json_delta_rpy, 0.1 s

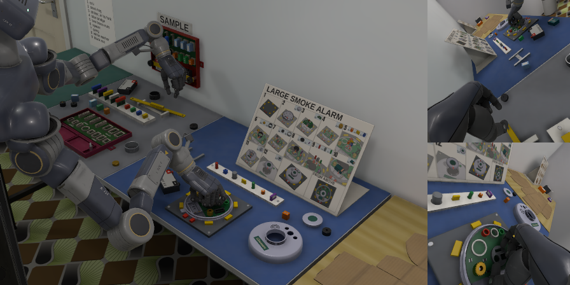R 522 -104 15, 2 -1 -100, 83 -56 2, 19, tips 17 23 106, 17 71 107, 6 43 71, -9 40 62, -21 39 56. L 527 457 115, 0 0 -100, -49 87 0, 12, tips 15 -28 124, 15 -65 125, 7 -44 74, -10 -40 66, -21 -39 59. Base. Camera 209 -1402 1070, 21 82 -53, 97 -25 -1

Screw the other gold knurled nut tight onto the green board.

{"right": {"position": {"x": 0.2, "y": 0.0, "z": 3.2}, "grip": 0.04, "thumb": {"thumb_x": -0.4, "thumb_y": -3.4, "thumb_z": 1.5}, "index": {"index_x": -0.5, "index_y": 1.9, "index_z": 2.4}, "middle": {"middle_x": 0.0, "middle_y": 0.0, "middle_z": -1.7}, "ring": {"ring_x": 0.0, "ring_y": 0.0, "ring_z": -1.2}}}
